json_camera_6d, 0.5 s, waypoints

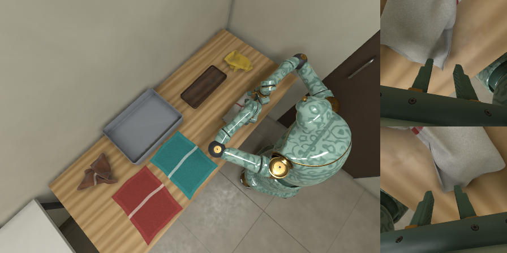R 442 -159 1248, 3 33 94, -28 -90 32, 36. L 335 -26 1202, 1 35 94, 97 22 -9, 36. Base. Camera 1180, -2 -33 -94
{"right": {"position": [0.442, -0.159, 1.248], "rotation": [-0.959, 0.276, -0.070, -0.284, -0.902, 0.325], "gripper": 0.036}, "left": {"position": [0.335, -0.026, 1.202], "rotation": [0.240, -0.912, 0.333, 0.971, 0.222, -0.092], "gripper": 0.036}, "base": [0.000, 0.000, 0.000]}

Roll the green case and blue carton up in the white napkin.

{"right": {"position": [0.443, -0.149, 1.273], "rotation": [-0.961, 0.267, -0.068, -0.274, -0.905, 0.326], "gripper": 0.036}, "left": {"position": [0.336, -0.017, 1.228], "rotation": [0.231, -0.914, 0.334, 0.973, 0.213, -0.090], "gripper": 0.036}, "base": [0.000, 0.000, 0.000]}
